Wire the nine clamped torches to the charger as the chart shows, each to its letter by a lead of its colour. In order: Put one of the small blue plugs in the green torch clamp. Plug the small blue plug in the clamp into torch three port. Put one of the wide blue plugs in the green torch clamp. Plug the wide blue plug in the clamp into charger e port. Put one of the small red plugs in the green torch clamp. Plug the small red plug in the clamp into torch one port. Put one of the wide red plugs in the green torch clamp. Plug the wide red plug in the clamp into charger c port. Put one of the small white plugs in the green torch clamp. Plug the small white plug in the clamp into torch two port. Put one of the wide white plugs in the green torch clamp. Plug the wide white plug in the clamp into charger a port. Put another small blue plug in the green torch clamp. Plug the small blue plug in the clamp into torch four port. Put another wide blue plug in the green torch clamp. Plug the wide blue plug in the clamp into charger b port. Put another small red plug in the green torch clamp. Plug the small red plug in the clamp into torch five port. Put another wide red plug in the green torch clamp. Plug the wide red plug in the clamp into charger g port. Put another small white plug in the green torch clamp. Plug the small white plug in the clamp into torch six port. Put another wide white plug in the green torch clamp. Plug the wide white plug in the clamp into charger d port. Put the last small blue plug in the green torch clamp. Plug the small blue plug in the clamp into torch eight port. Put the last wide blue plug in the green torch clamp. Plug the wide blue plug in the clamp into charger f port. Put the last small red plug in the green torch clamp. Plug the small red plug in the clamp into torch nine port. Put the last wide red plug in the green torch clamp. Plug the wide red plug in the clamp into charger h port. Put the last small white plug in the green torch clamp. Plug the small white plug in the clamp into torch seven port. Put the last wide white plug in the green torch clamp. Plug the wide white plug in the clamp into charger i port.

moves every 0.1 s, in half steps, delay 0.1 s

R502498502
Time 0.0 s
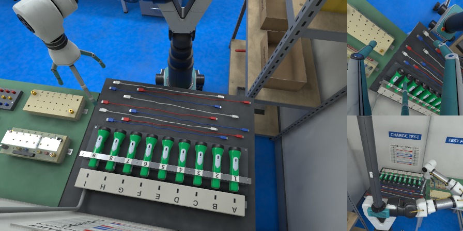C565 R415654352500600500600500497175t500404700i583548700m417548700e363599425

R502492502t500506500i495497500m505497500
R502482502t500512500i490494500m510494500
R502478502t500512500i490494500m510494500
Rt500511500i491495500m509495500
Rt500511500i490495500m510495500
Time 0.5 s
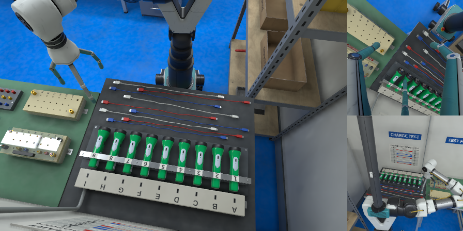C565 R415652352500600500600500497156t500416700i573542700m427542700e363599425

Rt500511500i491495500m509495500
Rt500511500i491495500m509495500
Rt500511500i491494500m509494500
Rt500511500i491494500m509494500
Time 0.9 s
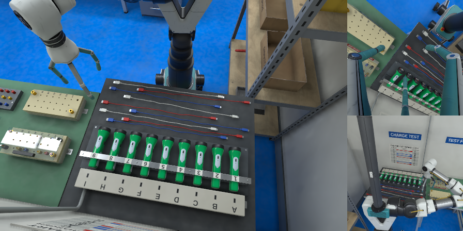C565 R415651352500600500600500497126t500432700i560535700m440535700e363598425

Rt500511500i490494500m510494500
R504496502t500511500i490495500m510495500
R504494504t500511500i490495500m510495500
Rt500512500i490494500m510494500
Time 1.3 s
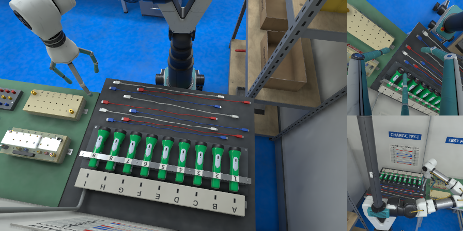C565 R415651352500600500600500497100t500445700i549528700m451528700e363598425

Rt500512500i490494500m510494500
Rt500512500i490494500m510494500
Rt500512500i489494500m511494500
Rt500512500i489494500m511494500
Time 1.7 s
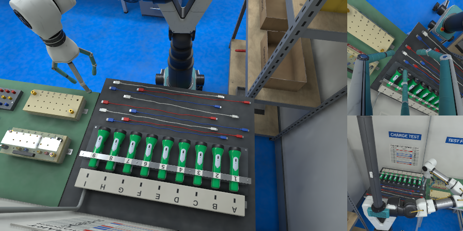C565 R415651352500600500600500497070t500461700i537521700m463521700e363598425

Rt500513500i489494500m511494500
Rt500513500i489494500m511494500
Rt500506500i489493500m511493500
R502490502t500505500i495497500m505497500
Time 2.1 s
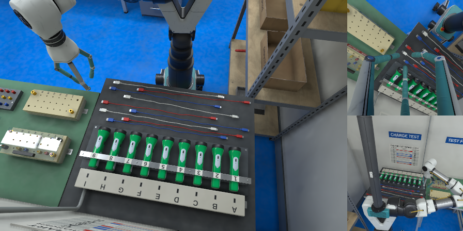C565 R415651352500600500600500497037t500478700i523513700m477513700e363598425

R502482502i495497500m505497500e498504500
R502468504t500506498i495497498m505497498e498496500
R502458504498500500500t500501499i499499499m501499499e498484502
R502448504i500500501m500500501e500468504
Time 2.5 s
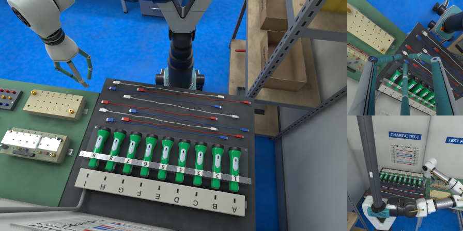C565 R415649352500600500600500498020t500484699i514508699m486508699e363598425

R502438504t500498501i501501501m499501501e500458504
R504430504e502452502
R504434502e502452502
R504438502e502454502
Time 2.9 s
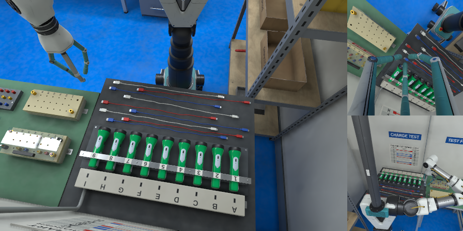C565 R415640353500600499600500498021t500483699i514508700m486508700e363592425

R502446502e500458504
R502446502e500454504
R502442502e500450506
R502436502e500446504
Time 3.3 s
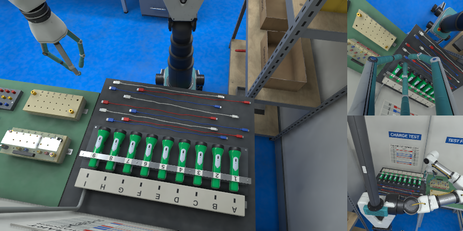C565 R415631353500600500600500498021t500483699i514508700m486508700e364584424

R502434502e500444504
R502434502e500444504
R502436502e500444504
R502436502e500446502
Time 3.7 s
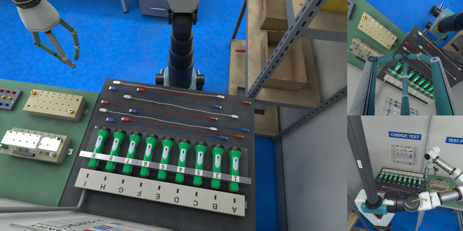C565 R415621353500600499600500498021t500483699i514508700m486508700e364575424

R502434502e500446502
R502436502e500446502
R502436502e500446502
R504436502e500446502
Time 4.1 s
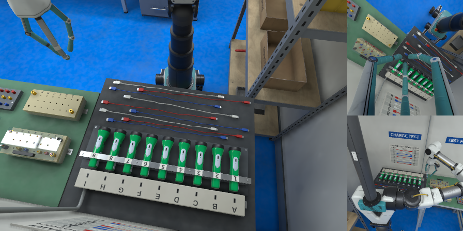C565 R415612353500600500600500498021t500483699i514508700m486508700e364566424

R504434500e500446500
R504434500e500446500
R502434502e500446500
R502436502502500500500e500448500
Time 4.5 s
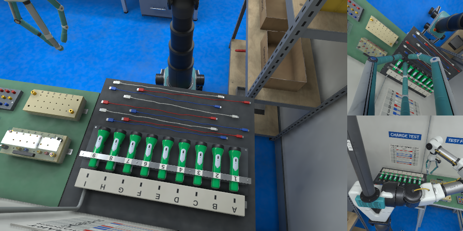C565 R415602352500600499600500498021t500483699i514508700m486508700e365557424

R502438504e500450500
R502438502e500452500
R504444502e498458502
R504444502e498458502
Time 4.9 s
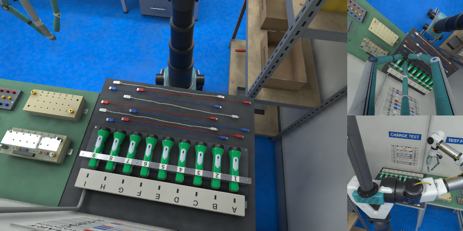C565 R415592352500600500600500497021t500483699i514508700m486508700e365549423

R504448504e498458504
R502452502e496460506
R502462502
R502474502e498488502
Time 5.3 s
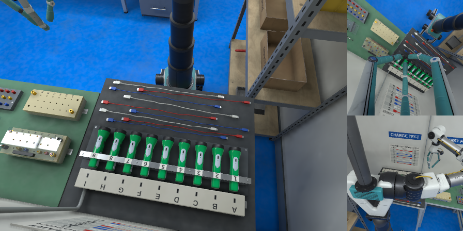C565 R415585352500600500600500498021t500483699i514508700m486508700e365542422

hold
hold
hold
hold
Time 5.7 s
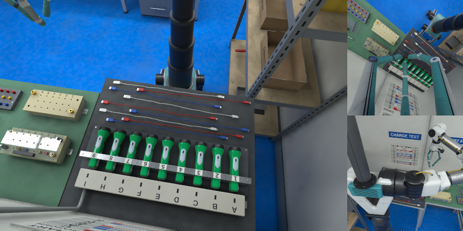C565 R415582352500600500600500498021t500483699i514508700m486508700e365540422

hold
E493507
E471528
E440556
E414580
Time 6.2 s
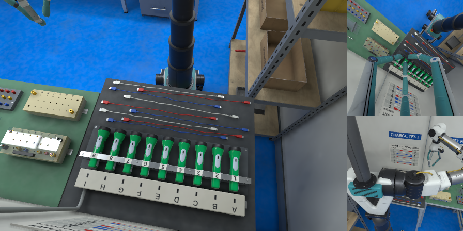C565 R415582352500600500600500498021t500483699i514508700m486508700e365540422

E407586
E424571
hold
hold
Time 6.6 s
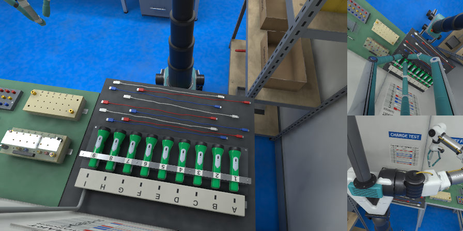C565 R415582352500600500600500498021t500483699i514508700m486508700e365540422

hold
hold
hold
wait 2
B501501503
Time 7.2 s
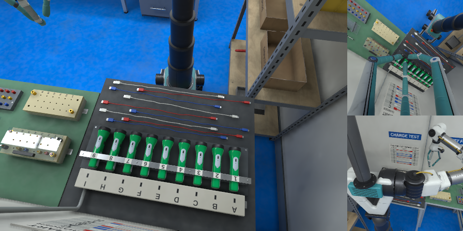C565 R415582352500600500600500498021t500483699i514508700m486508700e365540422

B503504513
B506509529
B509514546
B512519559
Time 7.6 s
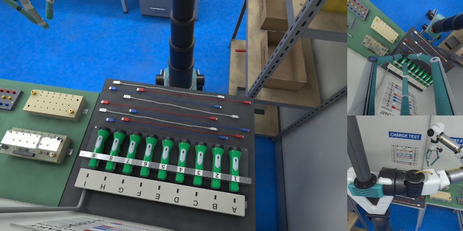C565 R419582348501600500600499501021t500483699i514508700m486508700e368540415

B514522568
B515524573
B515524574
B514522570
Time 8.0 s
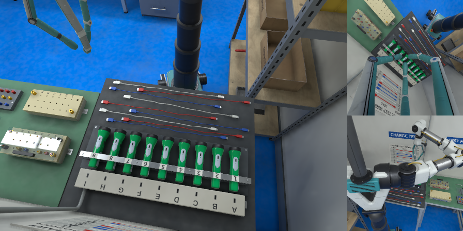C565 R450582328500600501598500520021t500483699i514508700m486508700e386540384

R497496505498500500500 B513519562
R495498505 B511515550
B507510535
B503505518
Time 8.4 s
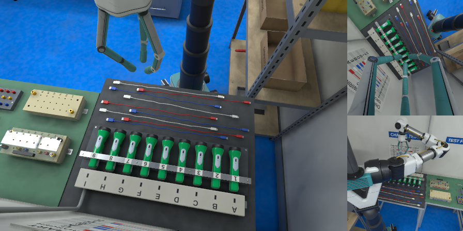C565 R482581314499600500593500537021t500483699i514508700m486508700e408540359

hold
hold
hold
hold
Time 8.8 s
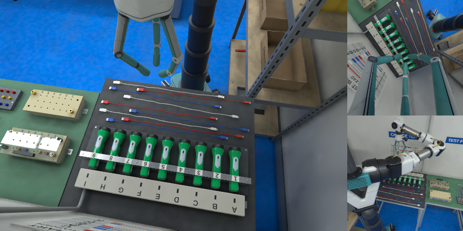C565 R486582313500600500592500540021t500483699i514508700m486508700e411540355

hold
hold
hold
hold
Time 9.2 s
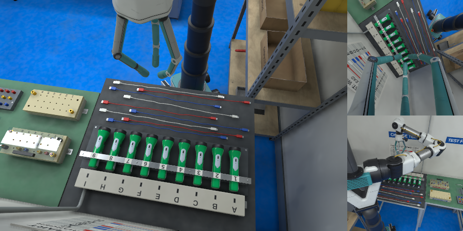C565 R486582312500600500592500540021t500483699i514508700m486508700e412540355

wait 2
R502498504
R506500502500502500500
R512506497498504498500
R517512491498508498500
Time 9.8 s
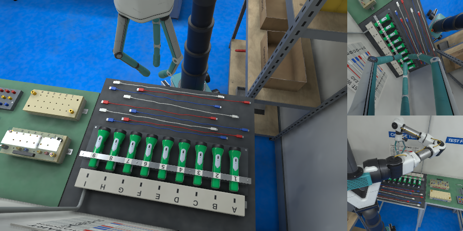C565 R487582312500600500592500540021t500483699i514508700m486508700e412540355

R525520486496510496500
R533526482496514494500e509518487
R543534479495516492500e511524485
R552540474495520492500e517530483
